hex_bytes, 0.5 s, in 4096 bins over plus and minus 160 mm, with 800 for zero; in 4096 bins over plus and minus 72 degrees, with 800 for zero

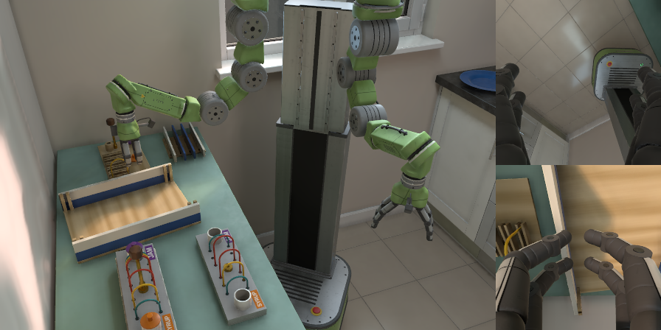R -401 823 1294, 0 100 -6, 39 -6 -92, 13, tips 18 -14 147, 18 14 147, -18 15 147, -18 -14 147. L 423 847 970, 0 100 0, -93 0 36, 126, tips 18 74 147, 18 -74 147, -18 -74 147, -18 74 147. Base. Camera 974, -1 55 84, 100 1 0

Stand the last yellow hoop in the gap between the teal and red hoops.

63E2FA8668338217EFE598008008008008008008008008008008008008008057FE800800800000800800800800800800800800800800800800800800800
